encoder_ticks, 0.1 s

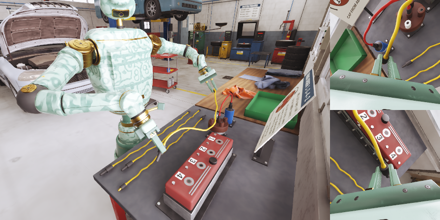R joints 61 57 -72 110 70 -71 10, 522 -251 199, 52 16 -84, 80 -43 41, 20. L joints 48 75 -58 125 66 -78 20, 463 351 233, 57 4 -82, -68 -53 -50, 16. Torso joints 416. Base. Camera 819 -580 588, -57 68 -46, 78 63 -2
2746,2697,1229,3300,2844,1242,2158,20,2599,2897,1383,3472,2798,1161,2279,16,416,0,0,2048

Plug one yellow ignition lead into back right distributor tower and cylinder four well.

2724,2716,1252,3304,2817,1299,2198,0,2583,2888,1384,3507,2724,1175,2421,0,416,0,0,2048
